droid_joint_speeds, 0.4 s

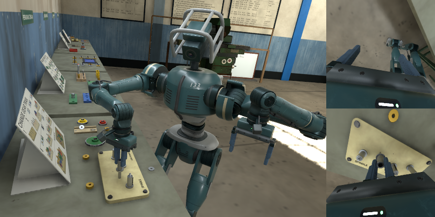R joints 84 19 -84 88 -96 93 65, 477 -38 90, 0 0 -100, 6 -100 0, 19. L joints 147 95 -121 132 -75 112 -139, 272 372 208, -1 0 -100, 0 -100 0, 110. Torso joints 400. Base. Camera 1049 494 607, -79 -50 -34, -56 82 10

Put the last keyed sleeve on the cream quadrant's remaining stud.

[-0.04, 0.00, -0.02, 0.00, -0.03, -0.04, 0.00, 0.92, 0.00, 0.00, 0.00, 0.00, 0.00, 0.00, 0.00, 0.00, 0.000, 0.000, 0.000, 0.000]
